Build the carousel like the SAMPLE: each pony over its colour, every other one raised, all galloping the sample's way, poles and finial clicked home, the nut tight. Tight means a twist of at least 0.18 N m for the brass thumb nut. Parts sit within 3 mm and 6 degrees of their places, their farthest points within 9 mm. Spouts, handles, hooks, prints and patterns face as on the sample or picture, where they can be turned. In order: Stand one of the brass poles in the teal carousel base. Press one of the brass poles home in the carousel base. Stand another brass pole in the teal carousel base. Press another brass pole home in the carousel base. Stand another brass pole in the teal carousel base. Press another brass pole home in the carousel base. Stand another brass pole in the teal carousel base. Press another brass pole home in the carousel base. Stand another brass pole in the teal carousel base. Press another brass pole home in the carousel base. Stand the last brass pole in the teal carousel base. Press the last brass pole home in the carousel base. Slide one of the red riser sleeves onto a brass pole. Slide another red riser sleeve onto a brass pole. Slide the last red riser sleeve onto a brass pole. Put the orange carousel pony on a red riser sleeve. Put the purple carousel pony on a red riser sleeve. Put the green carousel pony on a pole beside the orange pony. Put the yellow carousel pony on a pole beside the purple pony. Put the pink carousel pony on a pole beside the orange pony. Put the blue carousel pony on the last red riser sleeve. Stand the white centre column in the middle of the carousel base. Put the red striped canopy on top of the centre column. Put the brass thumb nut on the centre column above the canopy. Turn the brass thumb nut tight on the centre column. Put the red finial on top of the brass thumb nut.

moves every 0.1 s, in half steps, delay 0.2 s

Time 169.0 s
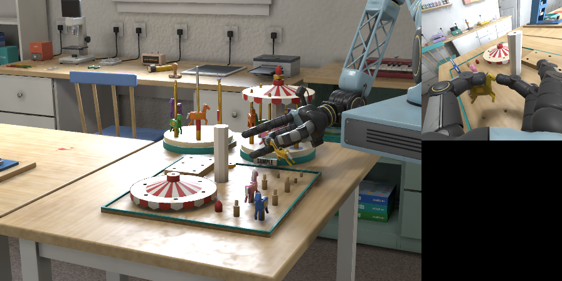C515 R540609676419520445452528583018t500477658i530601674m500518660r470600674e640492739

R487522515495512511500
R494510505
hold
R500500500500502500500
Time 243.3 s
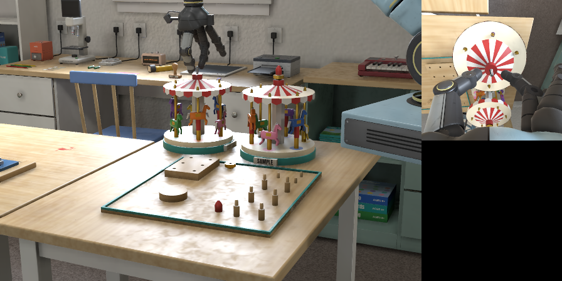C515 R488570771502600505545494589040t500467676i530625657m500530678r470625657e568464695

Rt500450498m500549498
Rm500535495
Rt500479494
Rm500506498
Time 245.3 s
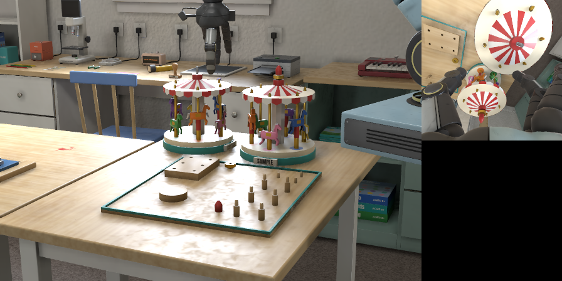C515 R502566752500600506510494599099t500433676i530625657m500555678r470625657e584447684

R516518440498472499500t500510500m500489485
R516522437498472499500t500510501m500490487
R516524437500472500500t500510499m500497493
R515528439499472502500t500510494m500496497
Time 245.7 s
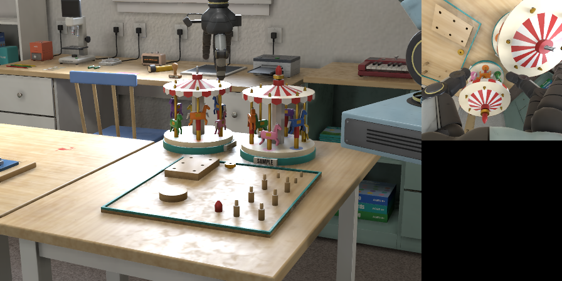C515 R506570739499600506489494599073t500443676i530625657m500539668r470625657e588442679

R514532441497474500500t500511488
R512534439498476499500t500511484
R509538440500476500500t500510487m500499499
R510544443500476500500t500506498i500499502m500495498r500499501
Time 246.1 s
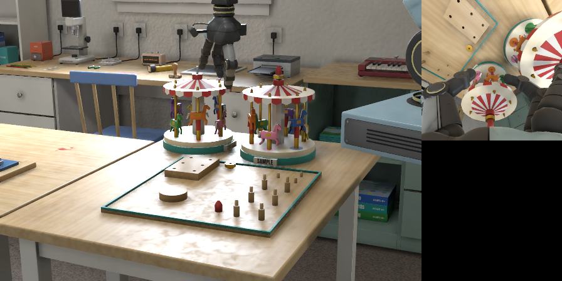C515 R509575727498600506470494595054t500456671i530625657m500533661r470625657e591439675

R510550448500480500500t500496504i500500501m500500499r500500501
R509554450498482499500t500498500
R508558451498484499500t500501496
R509564457500486500500t500504496m500500501
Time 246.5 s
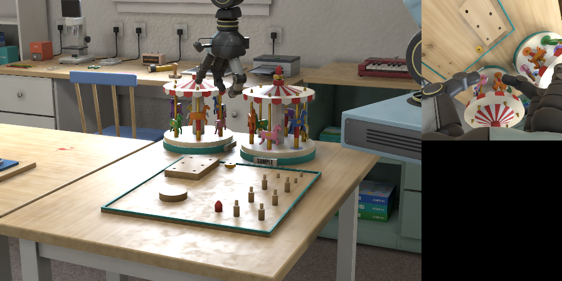C515 R511584715497600506454494589042t500464662i530625657m500530659r470625657e590439673

R505572469499490502500t500504499i500499501m500492498r500499501
R503576480t500499500i500502498m500500501r500501499e466530527
R503580490500498500500t500501499i500502498m500500499e460534531
R503576492m500504501e457536525
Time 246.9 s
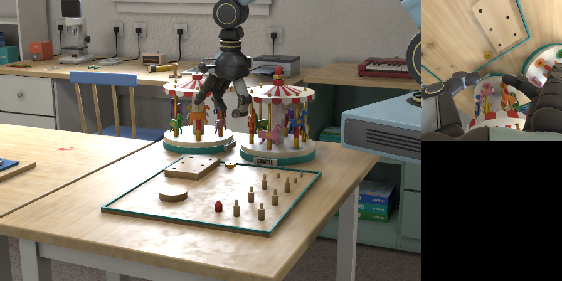C515 R512597706497600505446494584042t500465658i530623659m500530660r470623658e585442675

R502568494i500503497r500502498e457534518
R500562497
R500550500
R500540500
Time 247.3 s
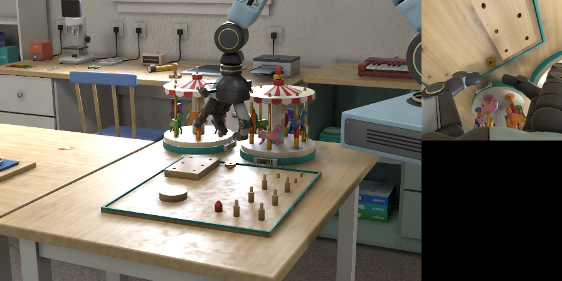C515 R513613705497600505445495583042t500466658i530622659m500531660r470623659e576449680

R502528501
R502522501
hold
hold
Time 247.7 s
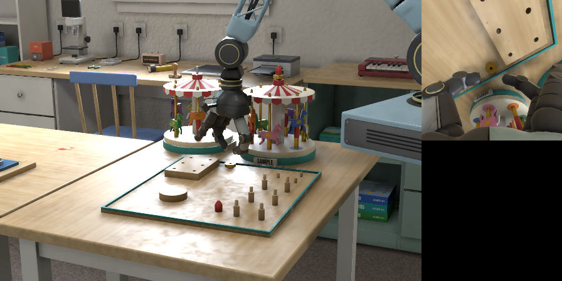C515 R513622705497600505445494583042t500466658i530622659m500531660r470623659e571454683

hold
R500500500
hold
hold
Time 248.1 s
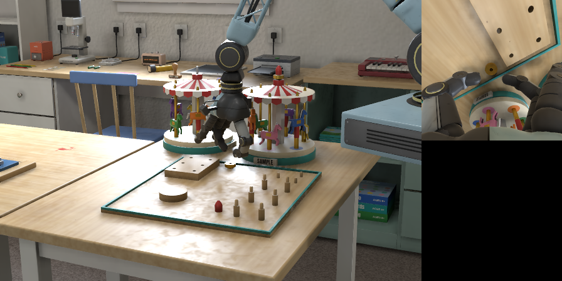C515 R513623705497600505445494583042t500466658i530622659m500531660r470623659e570454683

hold
R500506500498504499500
R499516502498506499500
R499534502498506499500
R500544500t500503500i500502498m500498500r500502498
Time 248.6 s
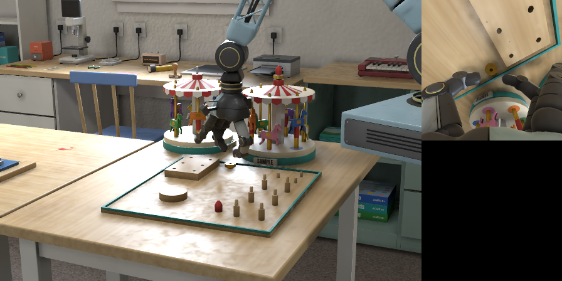C515 R513624705497600505446495584042t500466658i530622659m500531660r470623659e569455683

R500542500t500506500m500495500
R500528500
R500514500t500505500m500495500
Rm500495500
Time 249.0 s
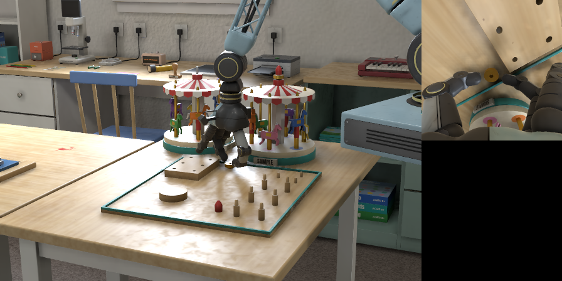C515 R512631705498600504448496585038t500468658i530622660m500529660r470622659e564460685

Rt500503500m500495500
Rt500499500m500500501
Ri500502498m500498499r500502498
Rt500501499i500498501m500496498r500498502
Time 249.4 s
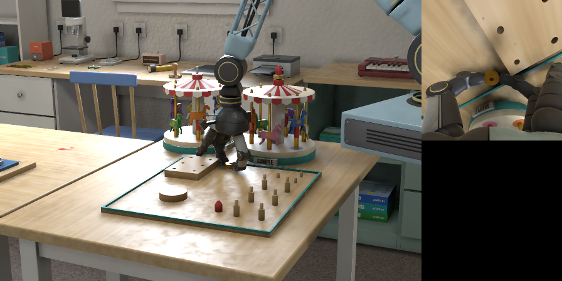C515 R512633705498600504448496585029t500472658i530621660m500524660r470622660e563461685

Ri500495504r500495504
Rt500504499i500494504m500495498r500493505
R500498500i500497503r500494505
R500492500i500498502r500497502
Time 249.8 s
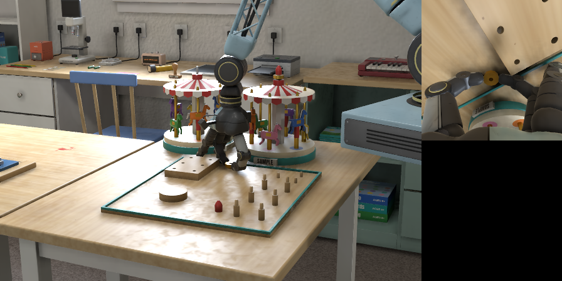C515 R512633705498600504448495585028t500472658i530616664m500523660r470619662e563461685

R501486498i500498501
R500478500m500495499r500501499
R500476500m500496499r500503498
R500474500i500504497
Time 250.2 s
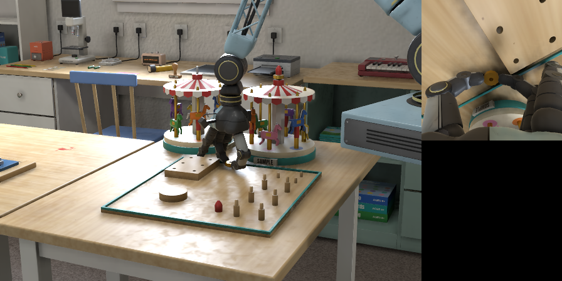C515 R512632705498600504448495585027t500472658i530612667m500523660r470609670e564460685

R500474500
R494464501500494500500r500503498
R490454503500486500500m500495498r500501499
R486442512500468500500t500504499i500504497
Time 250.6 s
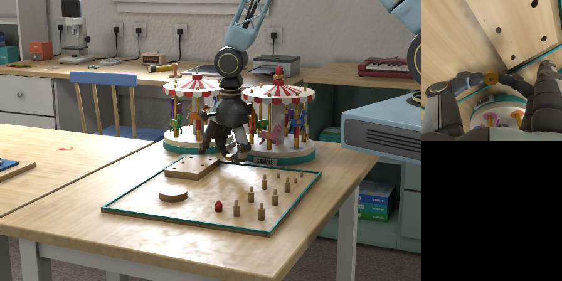C515 R512627705498600504448495585027t500473658i530607671m500523660r470611668e567457684

R480436520499452502500i500503498r500499500
R478438526499442502500r500497502
R477444528500436500500r500495503e555494540
R476448530500434500500r500494503e550502544
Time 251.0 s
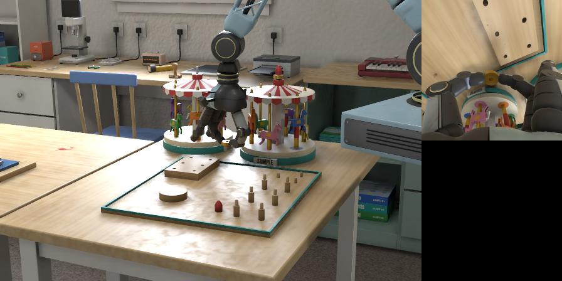C515 R510616707497600504431495573027t500473658i530608670m500523660r470611668e575452685

R478452534499432502500
R478456534499432502500r500496502
R478458534499432502500r500495503
R479460532499432502500
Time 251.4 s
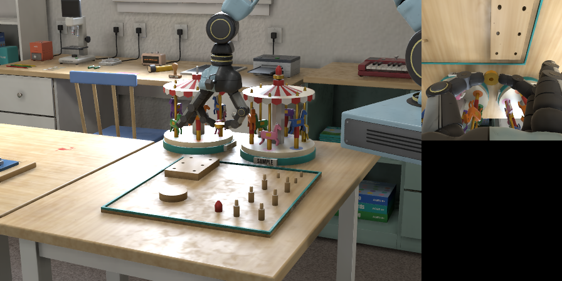C515 R505605713495600502406495534027t500473658i530609669m500523660r470605671e585452693

R480462535499432502500
R481462536499432502500
R481464536499430502500
R480464537499430502500
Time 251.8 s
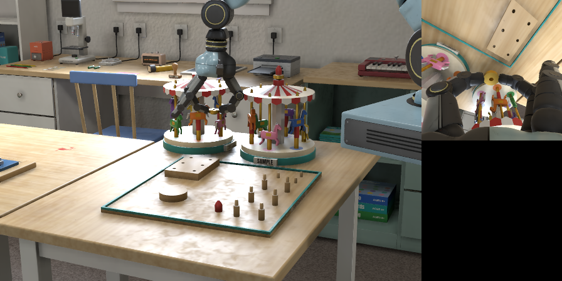C515 R501596720494600499401494486027t500473658i530609669m500523660r470600674e593455701

R480464537499432502500e522534548
R479466539499432502500e519538546
R481468540499432502500e514538542
R481468540499432502500e508540540
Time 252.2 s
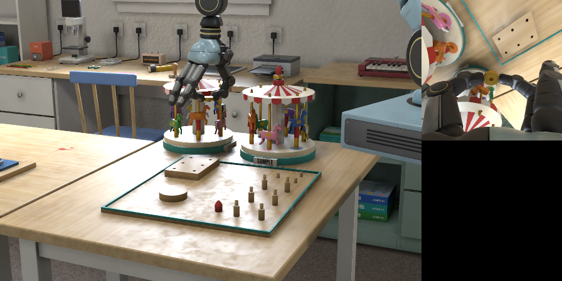C515 R497589727495600496420493441027t500473658i530609669m500523660r470600674e598460710

R481466540500432500500e503540537
R481468543500432500500
R481468546499432502500
R481470546499432502500
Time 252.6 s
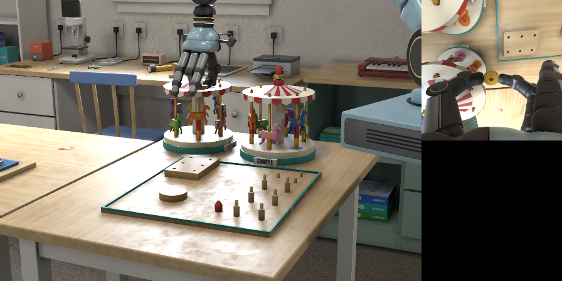C515 R493582735497600493457492410027t500473658i530609669m500523660r470600674e600469719

R482470549500432500500
R481470550500432500500
R481470553500434500500
R485470561500438500500
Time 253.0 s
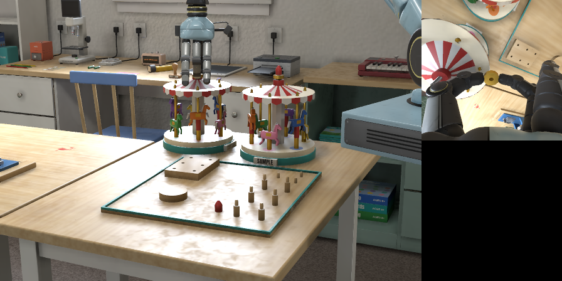C515 R489576745500600491504491400027t500473658i530609669m500523660r470600674e598477725

R487470565500442500500e474542516
R491476567500454500500e475540514
R496480566500468500500e477534511
R500488554
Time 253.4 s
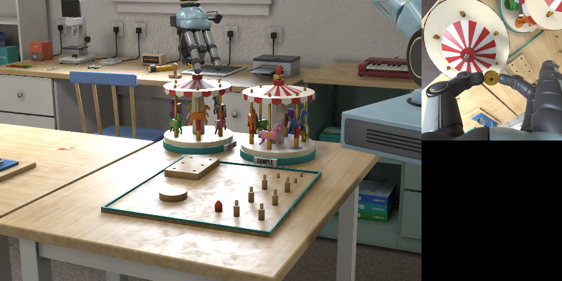C515 R486569757504600492547491412027t500473658i530609669m500523660r470600674e593486728

R501494536
R501498518503500500500
R502498507
hold
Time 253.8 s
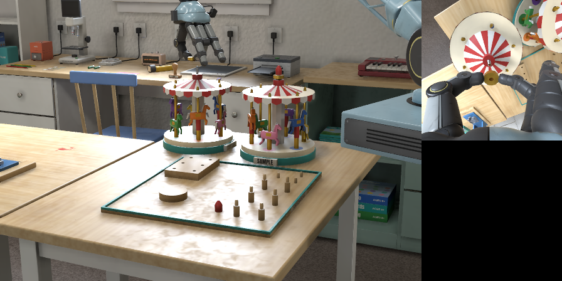C515 R485567768505600492559490420027t500473658i530609669m500523660r470600674e589491730

hold
hold
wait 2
R508500503505500504500
R514502508508500506500
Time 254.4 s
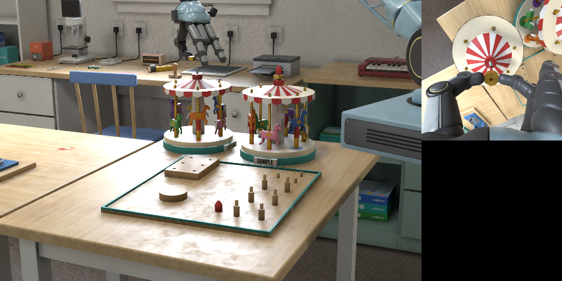C515 R486566769506600493560491420027t500473658i530609669m500523660r470600674e589491730

R519504509510500507500
R515508506506500505500
R508512503503500502500
R503512502
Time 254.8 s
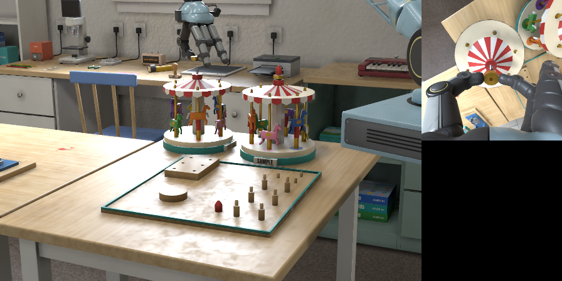C515 R488567770502600497560496420027t500473658i530609669m500523660r470600674e594488730

R500512500
R500512500
R500512500
R500512500
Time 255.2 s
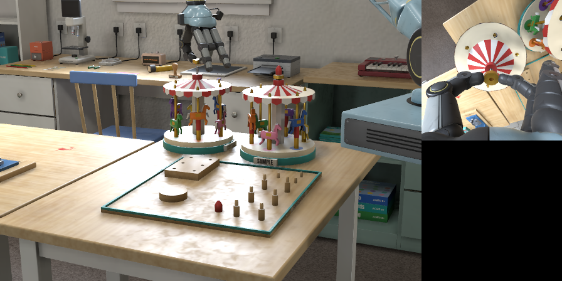C515 R489570771501600499560498420027t500473658i530609669m500523660r470600674e596488731

R500508500
hold
hold
hold
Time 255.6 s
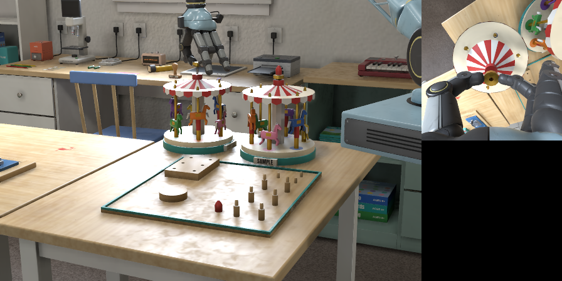C515 R489572771501600499560498420026t500473658i530609669m500523660r470600674e596489731

R500506500
R500514500
R500518500
R500516500
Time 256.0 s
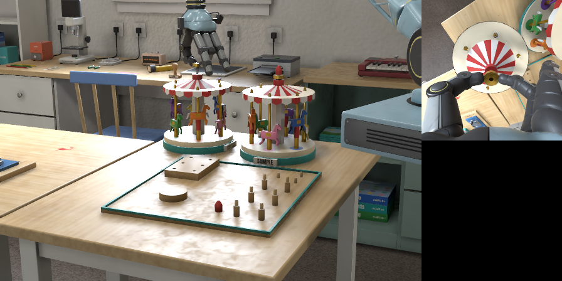C515 R489573771501600499560498420026t500473658i530609669m500523660r470600674e596489731

R500510500
hold
hold
hold
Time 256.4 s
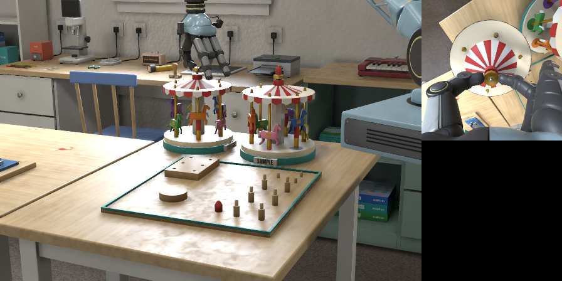C515 R489576771502600499560498420026t500473658i530609669m500523660r470600674e595490732

R502498501500510500500
R500498500500522500500
R500500500500544500500e502492494
R500500500500562500500
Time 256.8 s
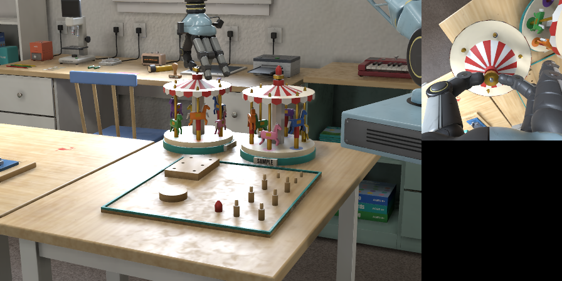C515 R489576771501600499556498417026t500473658i530609669m500523660r470600674e595490732

R501500498500578500500
R498498499500586500500e493478485
R498498499500592500500
R498500499501592498500
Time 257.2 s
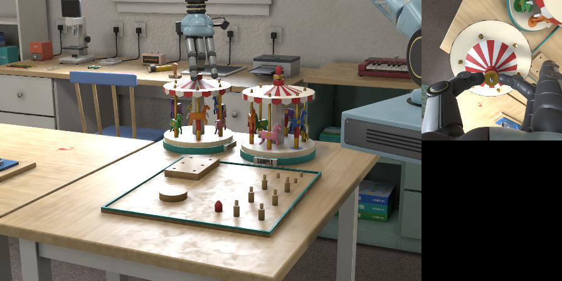C515 R489576770500600498514498401026t500473658i530609669m500523660r470600674e595487730

R500500500501592498500e489480482
R500498500500592500500
R499498502500592500500
R497498500500592500500
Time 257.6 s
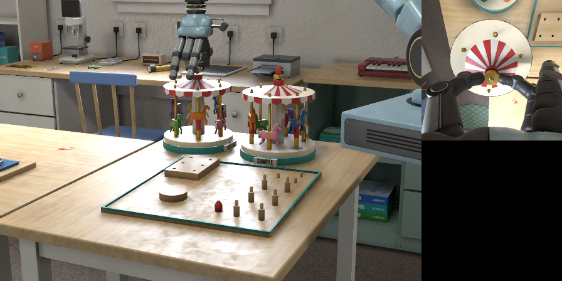C515 R488576770500600499450499413026t500474658i530609669m500523660r470600674e592482726

R497500500500592500500e487480481
R499498502500592500500
R499498502501592498500
R499498502501594498500
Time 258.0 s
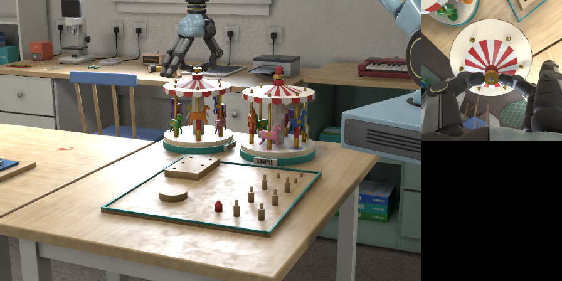C515 R488576770498600499408498462026t500474658i530609669m500523660r470600674e590478722

R499498502500594500500e483484480
R499500502500594500500
R500500503500594500500
R500498503500596500500
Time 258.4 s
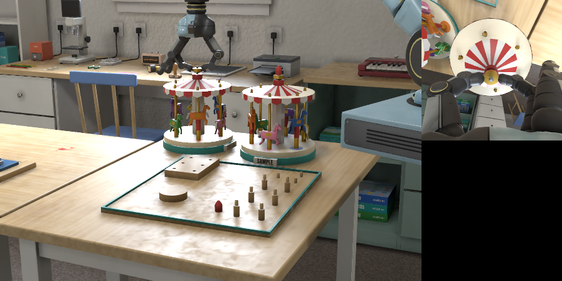C515 R488576771498600500404498527026t500473658i530609669m500522660r470600674e586474717

R500500503500596500500
R500500503501596498500e479490477
R500500503501596498500
R500500503500596500500
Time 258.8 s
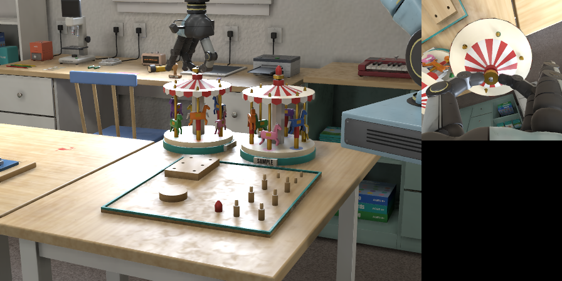C515 R488576771499600501442498581026t500473658i530609669m500522660r470600674e582470712

R500500503500596500500
R500500503501596498500
R500500503501596498500
R502500501500596500500e480496480
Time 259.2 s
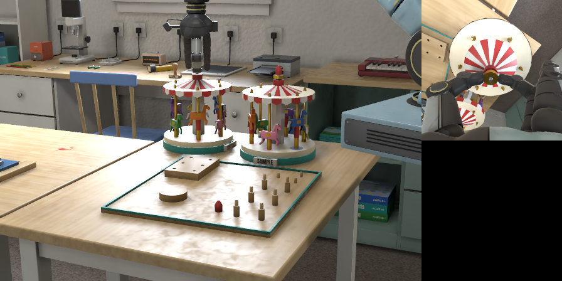C515 R488576771500600501507499600026t500473658i530609669m500522660r470600674e577468707

R502500501500596500500
R502500501501594498500
R502500501500592497500
R502500501498582499500
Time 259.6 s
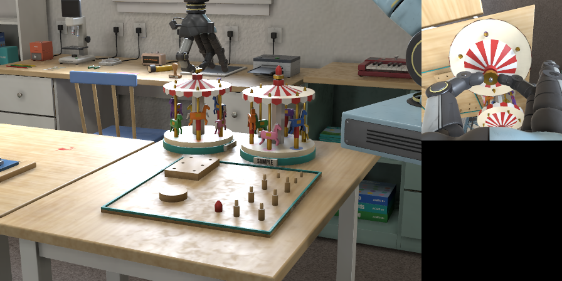C515 R488576771500600501568499573026t500473658i530609669m500522660r470600674e573467702

R502500501500568500500t500504498m500497499e487500491
R502500501501548498500t500502499i500501500m500498500
R503502500501532498500t500499500m500499500
R502502501500516500500m500501500
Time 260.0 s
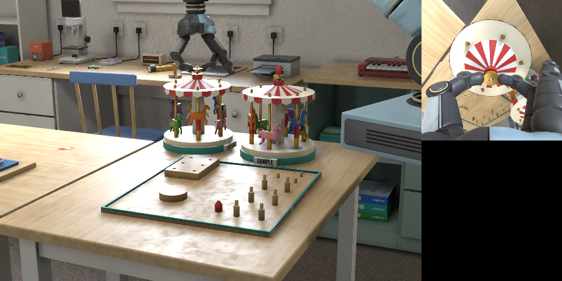C515 R488576771501600501596499527026t500473658i530609669m500522660r470600674e568467698

Rt500499500i500500501
R502502501498500499500t500499500i500498502m500501500
Rt500498500i500498501m500502500
Rt500494500i500502499m500506500r500503498
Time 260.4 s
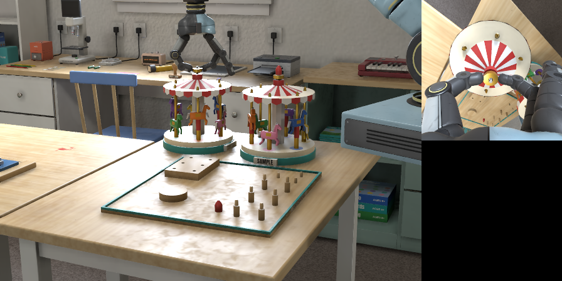C515 R489576771501600501599499517028t500471658i530610669m500523660r470600674e568467697

Rt500491501i500510493m500509500r500514492
Rt500493500i500513490r500516490
Rt500498500r500516489
Rt500501499i500508493r500510492
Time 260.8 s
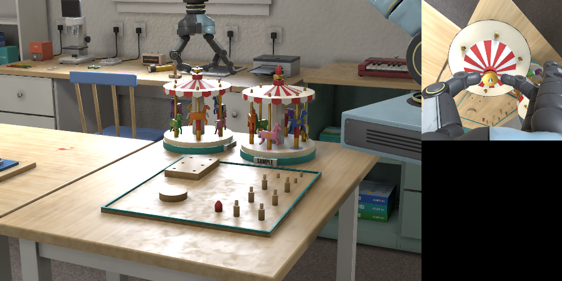C515 R489576771502600500599498517041t500465659i530614666m500529660r470608670e567467698

Rt500499503m500504503
Rt500486514m500517513r500504496
Rt500466520i500502498m500538519r500504497
Rt500451515m500547514r500504497
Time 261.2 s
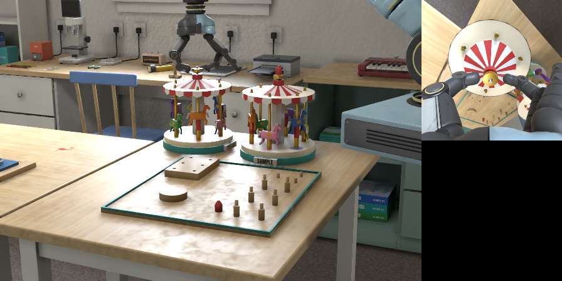C515 R489576771502600500599498517047t500464660i530623658m500534662r470620661e567467698

Rm500539505
Rt500474499m500523499
Rt500487497
hold
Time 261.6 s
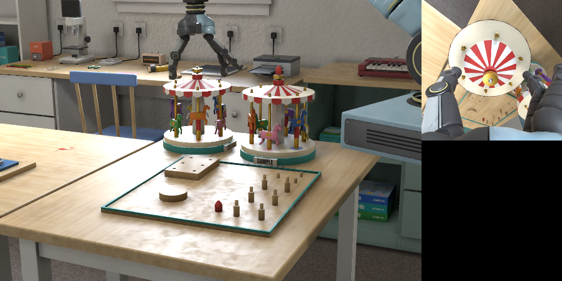C515 R489576771502600500599498517146t500416678i530624657m500585679r470625657e567467697

Rt500497499
R500496500500496500500t500502500m500496500
R500492500500490500500t500507500m500492500
R500490500500482500500t500510500m500490500
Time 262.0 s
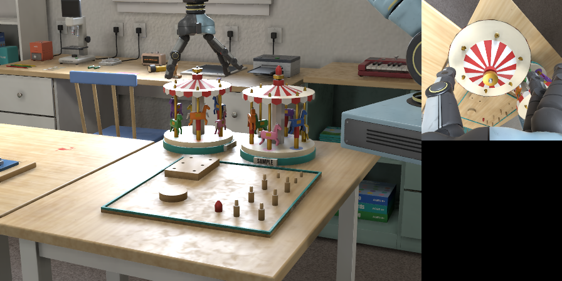C515 R489576771502600500599498517152t500408676i530624657m500591678r470625657e567467697

R500490500500472500500t500511499m500490499
R500492500500460500500t500509499m500490499
R500490500500450500500t500507499m500490499
R500492500500438500500t500506500m500489500
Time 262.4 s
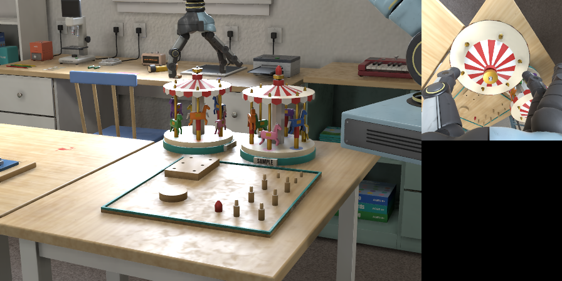C515 R489574771502600501595498532135t500420676i530624657m500578678r470625657e568467698

R500492500499428502500t500506500m500489500
R500494500499422502500t500507500m500489500
R501494498500418500500t500508500m500489500e527498520
R501494498500416500500t500508500m500489500
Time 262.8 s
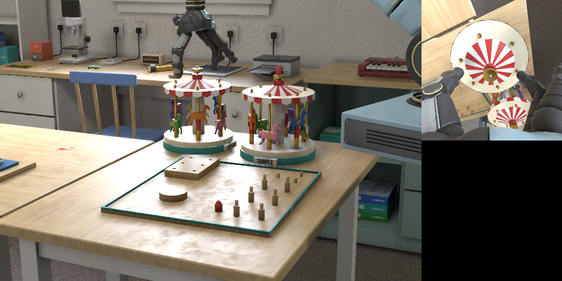C515 R489573771501600501570498571114t500427676i530624657m500565678r470625657e571466700

R500496500500416500500t500508500m500488500
R500498500499416502500t500509500m500488500
R498498499499416502500t500509500m500488500
R500498500499414502500t500509500m500488500
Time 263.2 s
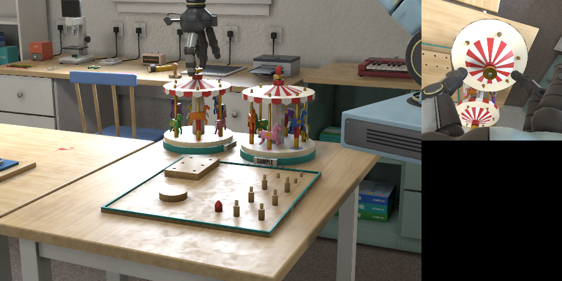C515 R489571771501600502518498598093t500436676i530624657m500551678r470625657e576466704

R500498500500414500500t500509500m500488500
R500498500502416501500t500509500m500488500e525508523
R500498500500416503500t500509500m500489500
R502498501499416502500t500510500m500495500
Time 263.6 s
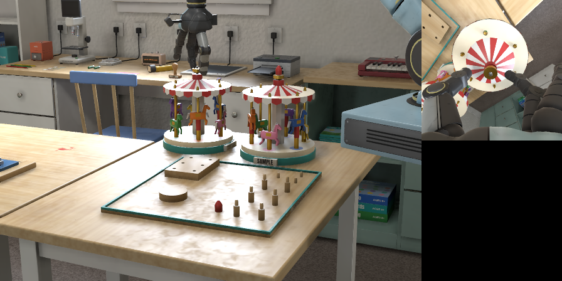C515 R488571771499600502458498591069t500445676i530624657m500537678r470625657e580467708

R500498500500416500500t500511500m500496500
R498498499500416500500t500512500
R501500498499414502500t500512499e522516528
R500500500499414502500t500504500
